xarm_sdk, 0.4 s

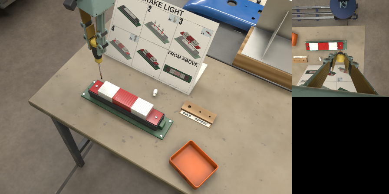R 754 -70 251, -2 0 -100, 17 99 0, 31. Camera 286 -509 890, 49 26 -83, 51 -86 3
arm.set_servo_cartesian([753.7, -69.7, 251.2, -179.9, -1.2, 170.5])
arm.set_gripper_position(147)

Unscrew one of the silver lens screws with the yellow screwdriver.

arm.set_servo_cartesian([754.6, -70.1, 250.1, -179.5, -0.6, 132.3])
arm.set_gripper_position(105)
